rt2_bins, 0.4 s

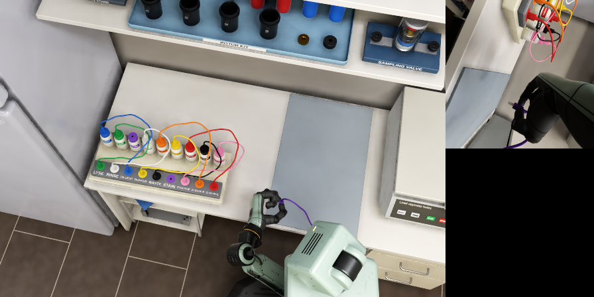R 370 66 894, 44 -85 -29, 89 46 0, 0, tips 23 42 128, 25 68 130, 8 54 76, -14 52 67. Base. Camera -177 210 2530, 41 4 -91, 6 -100 -2

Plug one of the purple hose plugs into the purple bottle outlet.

0 107 191 118 112 122 199 255 128 128 128 128 128 128 128 128 128 128 128 128 128 128 128
